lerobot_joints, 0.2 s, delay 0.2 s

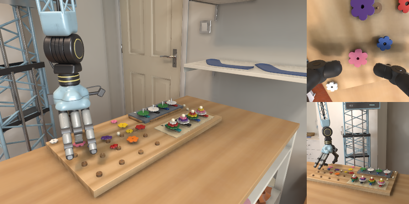R joints 36 72 4 112 44 -5 -31, 481 -267 54, 0 0 -100, 68 -73 0, 50, tips 0 -38 159, 30 124 157, 0 35 161, -30 125 157. Torso joints 881. Camera 895 -757 373, -28 90 -32, 95 30 -1
{"j1.pos": 36.1, "j2.pos": 72.2, "j3.pos": 3.8, "j4.pos": 111.9, "j5.pos": 43.9, "j6.pos": -5.3, "j7.pos": -31.4, "grip.pos": 33, "thumb_x.pos": 0.0, "thumb_y.pos": -37.6, "thumb_z.pos": 159.2, "index_x.pos": 30.3, "index_y.pos": 124.4, "index_z.pos": 157.3, "middle_x.pos": 0.0, "middle_y.pos": 35.3, "middle_z.pos": 161.4, "ring_x.pos": -30.3, "ring_y.pos": 124.6, "ring_z.pos": 156.9, "t1.pos": 881.2}

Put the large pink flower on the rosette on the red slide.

{"j1.pos": 35.9, "j2.pos": 72.8, "j3.pos": 3.8, "j4.pos": 111.3, "j5.pos": 43.9, "j6.pos": -5.4, "j7.pos": -31.3, "grip.pos": 29, "thumb_x.pos": 0.0, "thumb_y.pos": -36.2, "thumb_z.pos": 158.6, "index_x.pos": 30.3, "index_y.pos": 124.8, "index_z.pos": 157.1, "middle_x.pos": 0.0, "middle_y.pos": 32.8, "middle_z.pos": 160.9, "ring_x.pos": -30.3, "ring_y.pos": 124.0, "ring_z.pos": 157.5, "t1.pos": 881.1}
